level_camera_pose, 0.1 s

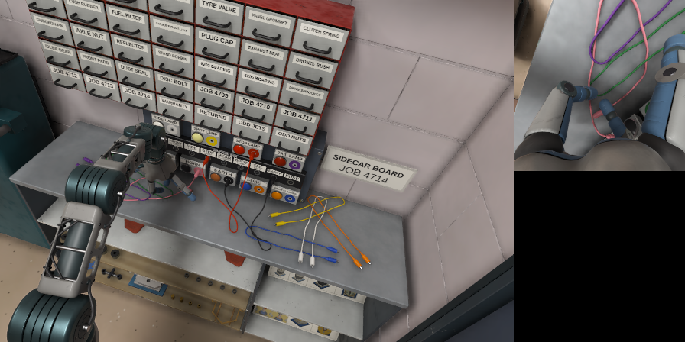R -207 888 778, 6 99 15, 42 -16 89, 11, tips 0 -17 156, 122 0 139, 0 13 155, -123 0 139. Base. Camera 1644, 10 70 71, 99 -14 0
R448722445506599515542484589011t500500500i500500500m500500500r500500500 B500500500

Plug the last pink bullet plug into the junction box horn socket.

R451723446508598520539478590009t500498502i502500499m500506503r499500499
